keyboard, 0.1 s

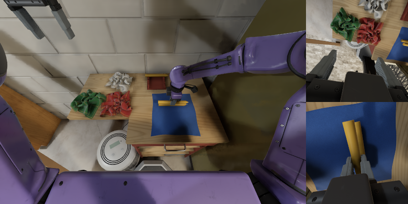R 117 497 360, 0 100 4, 0 -4 100, 20. L -332 145 386, 0 100 0, 100 0 0, 94. Base. Head 0 54. Camera 1412, 0 81 58, 100 0 0

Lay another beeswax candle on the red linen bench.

R> d1 f5 s4 x4
